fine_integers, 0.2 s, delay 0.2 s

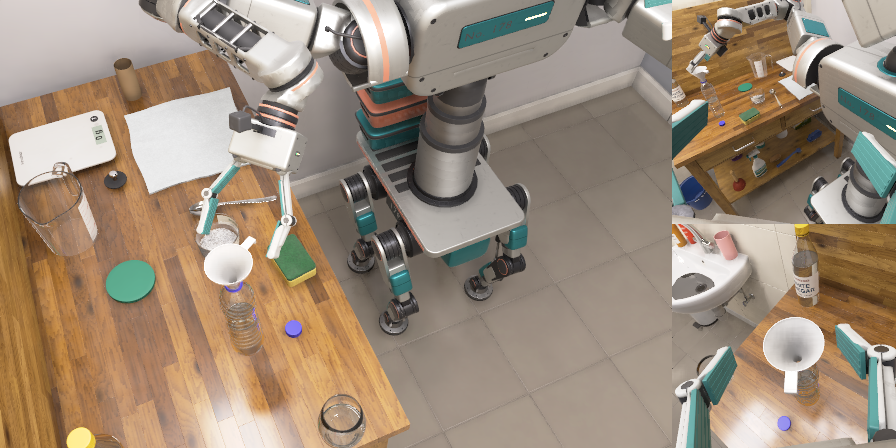R 427 -653 1173, 56 -58 -59, -72 -69 -1, 106. L 399 71 1340, -45 -83 -31, -78 54 -32, 144. Camera 1025 -745 2018, -54 23 -81, 40 92 -1
42668,-65274,117338,23211,-10025,11853,10647,39884,7096,134029,7168,-18734,9444,14400

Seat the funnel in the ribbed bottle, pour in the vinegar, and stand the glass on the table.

47772,-57337,119557,23493,-9847,11763,10646,39967,7098,133984,7176,-18729,9443,14400
